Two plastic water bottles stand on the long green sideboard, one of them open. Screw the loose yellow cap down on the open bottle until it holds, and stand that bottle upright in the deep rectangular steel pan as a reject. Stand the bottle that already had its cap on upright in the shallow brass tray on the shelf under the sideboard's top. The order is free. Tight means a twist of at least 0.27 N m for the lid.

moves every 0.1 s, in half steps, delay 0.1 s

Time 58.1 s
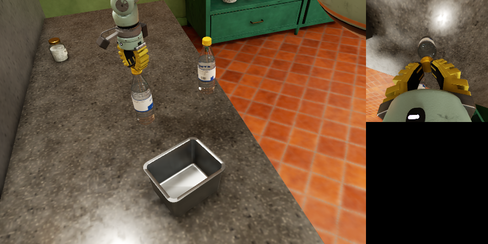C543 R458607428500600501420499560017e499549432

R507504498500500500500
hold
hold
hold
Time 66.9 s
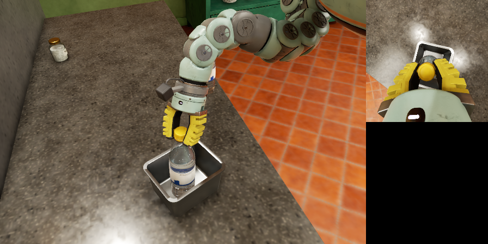C543 R492610355475587457415501553024e545571383

R499506502
hold
hold
hold
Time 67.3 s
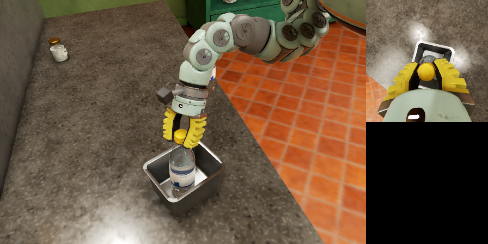C543 R492612355475587457415501553024e545572384

R500500500
R500504500
R499506502
R500498500
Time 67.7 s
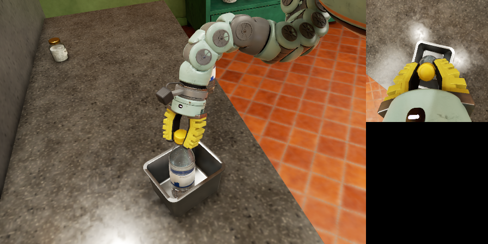C543 R492612355475587457415501553024e545572384

hold
hold
hold
hold
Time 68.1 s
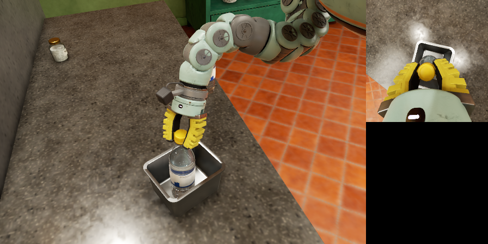C543 R492612355475587458415501553024e545572384

hold
R499500502500500500538
hold
hold
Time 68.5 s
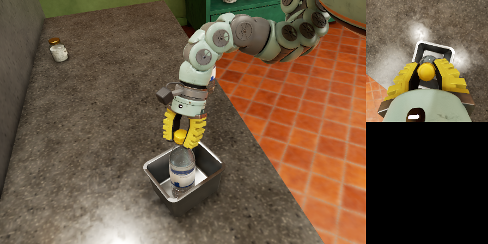C543 R492612355475587457415501553024e545572384

hold
hold
hold
hold
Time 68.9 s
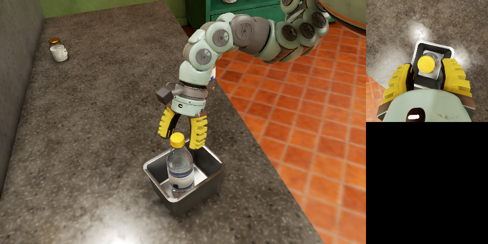C543 R492612355475587458415501553057e545572384

hold
R500496500
R501490502
R505480505
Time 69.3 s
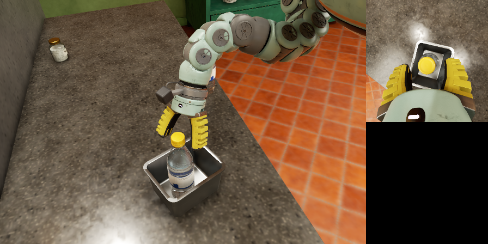C543 R492611355475587458415501553062e545572384

R508466508
R507452512
R506440514502498501500
R498440522510492503525e489462489
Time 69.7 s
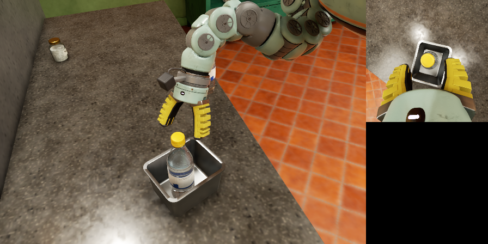C543 R494604358475587457415501553062e546569383

R484448529521478508500e472456488
R466466532530464511500e456458494
R455490529537454510500e443474505
R449508527539450511500e439484510
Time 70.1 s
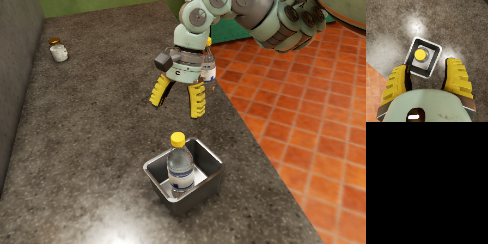C543 R490595363476591466407489536067e541561381

R449518527539448509500
R453520526540448507500
R457522527538448504500
R463522529537448502500
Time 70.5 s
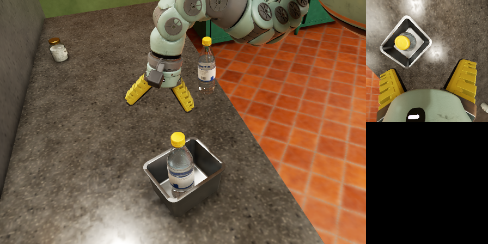C543 R480598368480597485402479496087e529559383

R469522531535450500500e459486522
R475520530534450497500e465486519
R482522534535448495500e470488519
R487522538535448493500
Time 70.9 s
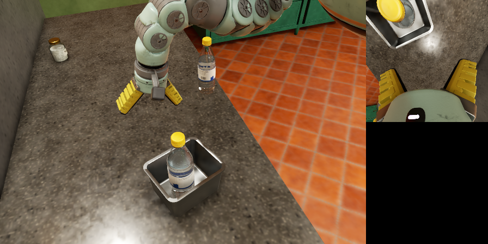C543 R474603374483599503410486458087e520557387

R496524543536448491500
R507522543537448487500
R518522547537450486500e511512497
R527520553535450485500e531528486
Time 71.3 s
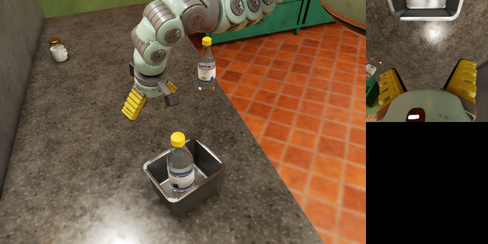C543 R474608382485596523432507427087e517557390

R545524556536452481500e558548471
R561528563539452480500
R572526568539454478500
R578526572541454474500
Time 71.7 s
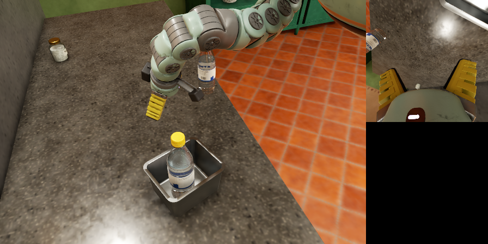C543 R483613395486590542462534414087e527564385

R572524570540456470500
R563524565538458467500e562548493
R553522563538460467500e549546503
R546520557537460465500e542538506
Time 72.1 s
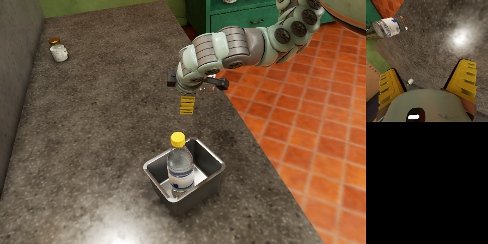C543 R497618408489579560498560420087e542573382

R541522553534462460500e533536509
R535520551535466458500
R530520550533468455500
R526522547532470453500
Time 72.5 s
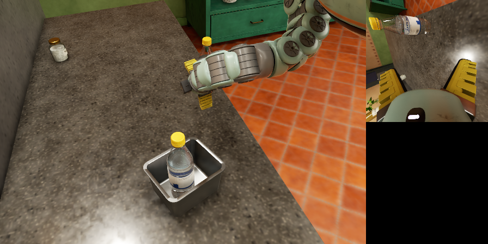C543 R505622419491565575536572441087e549581384

R524520546531472450500
R521518545531474450500
R517518544529474450500
R513520541527476447500
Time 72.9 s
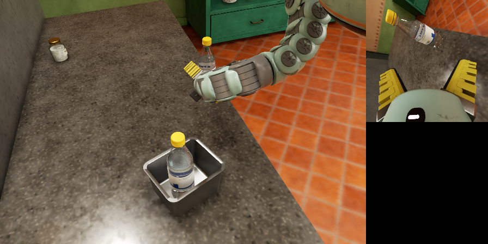C543 R509626429495550586569564467087e550587388

R510518540526480445500
R508518540526482445500
R508518540526486445500
R510520538524488444500
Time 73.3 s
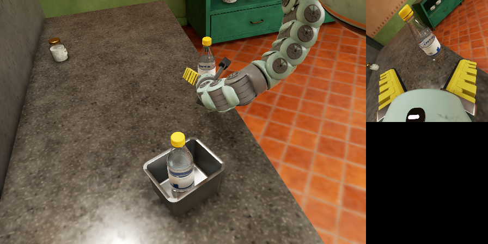C543 R511630437499534594592536488087e548593393

R507516535520490450500
R505512528516492459500
R505508520512496472500
R503506511507498483500
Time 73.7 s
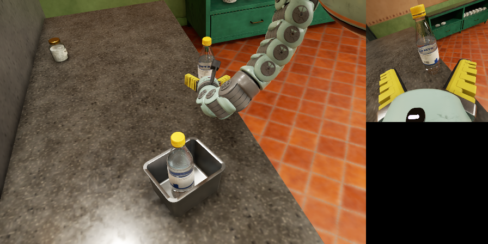C543 R513633443501521598600505498087e543596398

hold
hold
R501500498500500500500
R500500500
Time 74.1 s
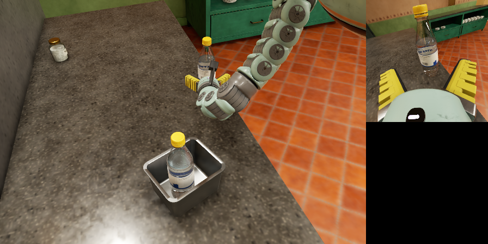C543 R513633444502519598600500498087e541596399

hold
R501502504
R501504511
R501506525
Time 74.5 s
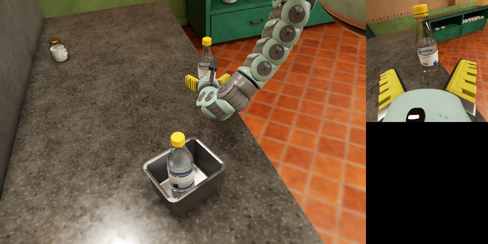C543 R513633444502519598600500498087e541596399

R502510538
R502514551
R502516559
R503516563
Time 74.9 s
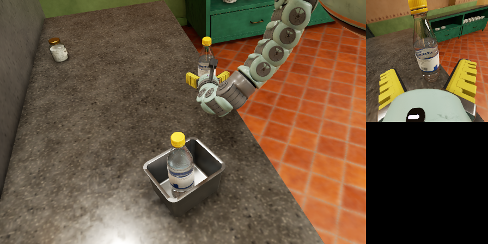C543 R514636453502518598600500498087e543599403

R505518564
R505516557498500499500
R504516551
R502510536
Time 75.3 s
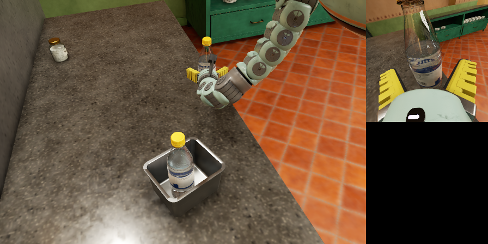C543 R514639465502519598600500498087e543602410

R504506524
R501504511
hold
hold
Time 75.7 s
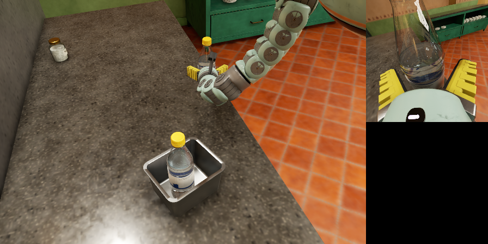C543 R515640470502519598600500498087e543603414

R500500500500500500460
R500500500500500500460
R500500500500500500460
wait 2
R498500499500500500460
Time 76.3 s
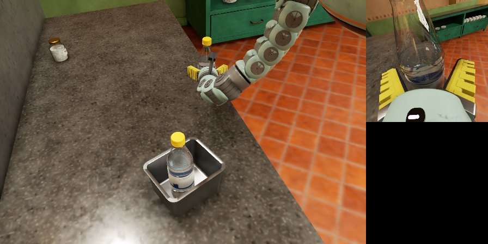C543 R515640470502519598600500498082e543603414

R498500499500500500460
R500500500500500500460
R502500501500500500460
R502500501500500500490
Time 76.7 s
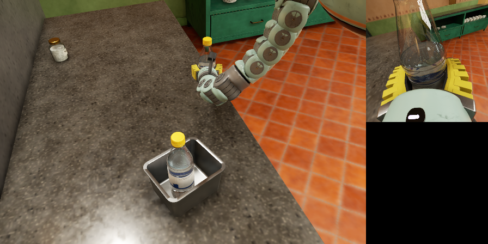C543 R514640470502519598600500498060e543603414

R500500500500500500490
R500500500500500500490
hold
hold
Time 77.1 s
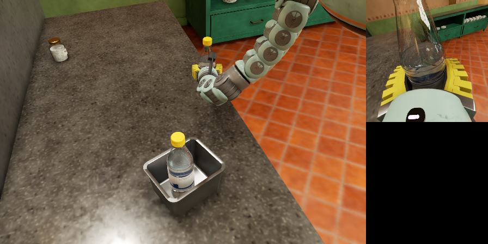C543 R514640470502519598600500498058e543603414

hold
hold
hold
R500496500
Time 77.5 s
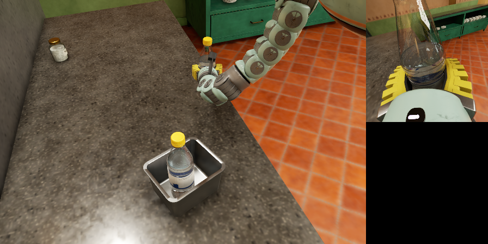C543 R514640470502519598600500498057e543603414

R501488498
R499472498
R499460496
R502448484502496501500
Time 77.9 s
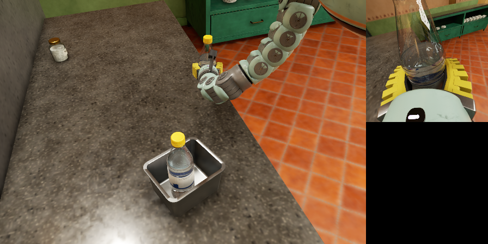C543 R514637469502519598600500498057e545603413

R514450473502490501500
R527468485502478501500
R538488506502468499500
R541498526502460499500
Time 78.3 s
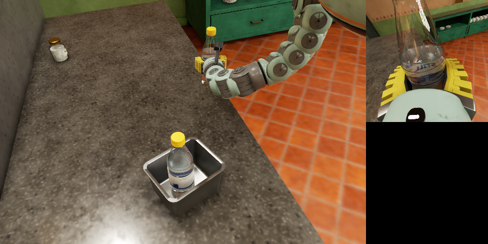C543 R518629466492520598600501508057e556602408

R541498532502458499500
R544498535502458501500
R552500535502458501500
R562500532502458501500
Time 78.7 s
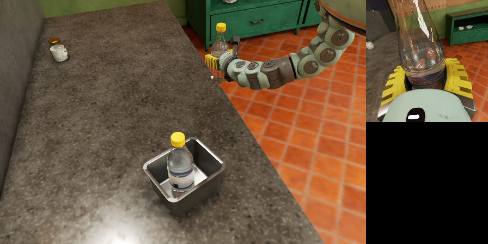C543 R527629472465519592593500536057e579603414

R570504524500458500500
R564516501500458500500
R553530480501458498500
R537542458500458500500
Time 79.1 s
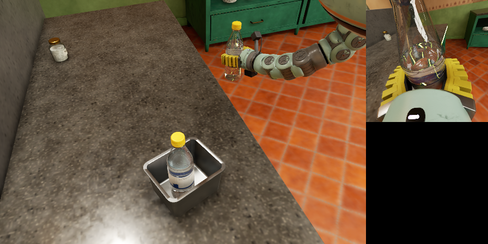C543 R540631475439519577579500562057e602599426

R527546449500460500500
R520552443500460500500
R514552442498462499500
R513546447498468499500
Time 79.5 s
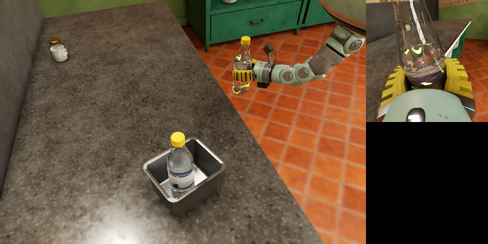C543 R545640465420518557558499582057e612598435

R508536457498474499500
R507524469501482498500
R503514480500488500500
hold
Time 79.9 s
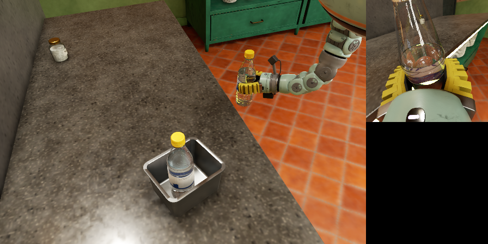C543 R547647457411519542543499590057e611600437

R499502498
hold
hold
hold
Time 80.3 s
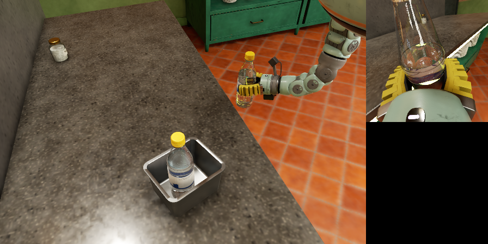C543 R547648456411519541542500591057e610601437

hold
R500506500e501506502
R500516500e501514502
R500526500e502526501
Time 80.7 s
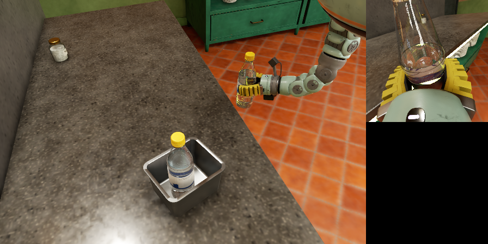C543 R547649456411519541542500591057e610601437

R500532500e502532501
R500542500e502540501
R499550502e498548499
R500556500e494552498
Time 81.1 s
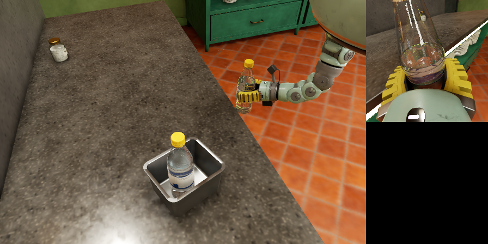C543 R547657456411519541542500591057e610608437

R500554500e496550499
R502550501e500548500
R499544502e504544501
R499546502e502546501
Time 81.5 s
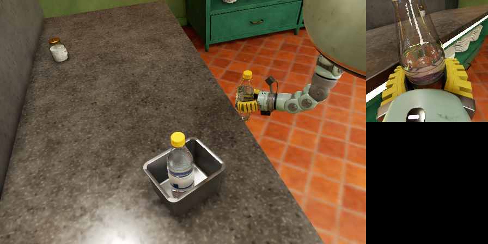C543 R547668456411519541542500591057e609619437

R500546500e500546500
R500544500e502544501
R500544500e502542501
R499542502e504542501
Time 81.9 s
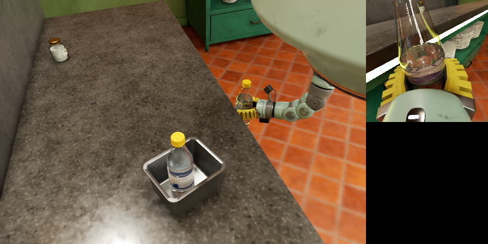C543 R547677456411519541542500591057e609628437

R500544500e502544501
R500544500e502544499
R500544500e502544501
R499544502e502544501
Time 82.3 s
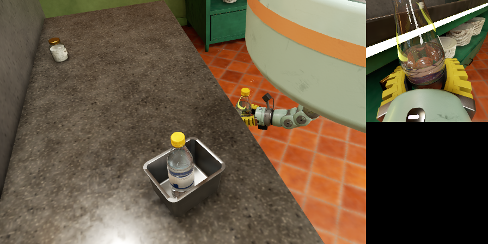C543 R547687456411519541542500591057e609638437

R499546502e502544501
R500546500e502546501
R500544500e504544501
R500546500e502546501
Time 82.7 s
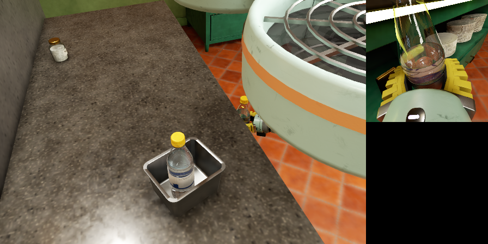C543 R547695456411519541542500591057e609647437

R501548502e500546500
R500544500e502544501
R500544500e502544501
R500544500e502544501
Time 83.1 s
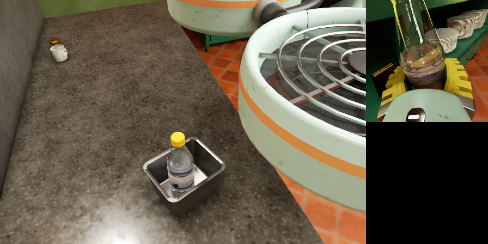C543 R547705456411519541542500591057e609657437

R499544502e502544501
R499542502e504542501
R499538502e508540502
R500530500e512534503
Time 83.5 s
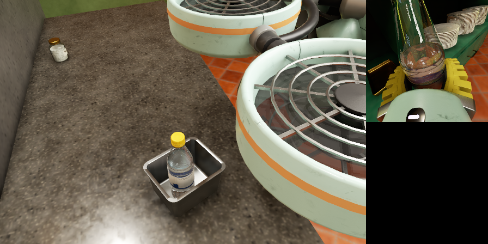C543 R547715456411519541542500591057e609666437

R500520500e510524503
R502512501
hold
hold
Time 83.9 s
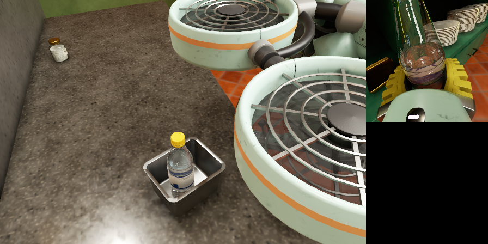C543 R548718456411519541542500591057e611671438

hold
hold
R495500496501498498500
R491502489501494498500
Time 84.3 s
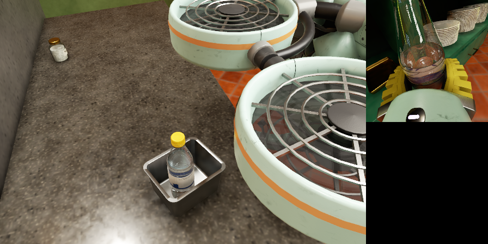C543 R547718456411519541542500591057e610671437

R482500476500488500500
R473500461500484500500
R461498447500480500500
R449498438500476500500
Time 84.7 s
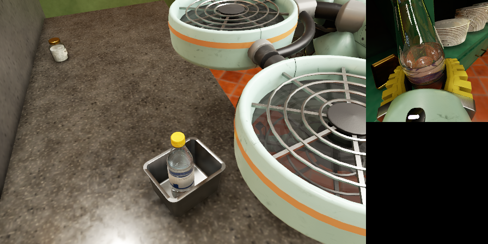C543 R543719450408519533534499594057e609672437

R440498433500474500500
R435498434500474500500
R430498439500476500500
R427498442500478500500
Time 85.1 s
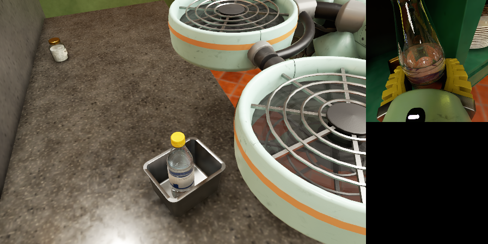C543 R531719437403519517517500598057e603674436

R426500446500480500500
R422498451500482500500
R419496455500484500500
R418498458499486498500
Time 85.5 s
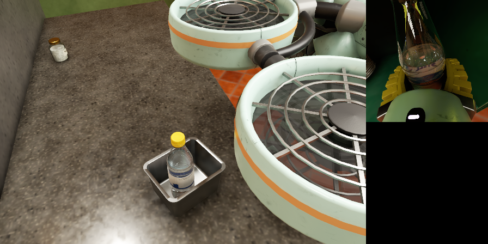C543 R516719426402518504504499600057e592677434

R419496463499488498500
R420498465501488498500
R422500468500490500500
R429506472501490498500
